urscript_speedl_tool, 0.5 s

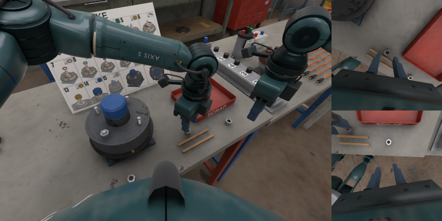R 242 323 284, 1 100 -1, 70 0 72, 34. L 72 392 297, 0 100 -1, 61 0 79, 34. Base. Camera 450, 0 75 66, 100 0 0

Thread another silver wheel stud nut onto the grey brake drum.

speedl(in_tool([0.000, 0.000, 0.000, 0.00, 0.00, 0.00]), a=5) # right
rq_move(176) # right
speedl(in_tool([0.000, 0.000, 0.020, 0.01, 0.00, 0.02]), a=5) # left
rq_move(175) # left
set_base([0.000, 0.000, 0.000])
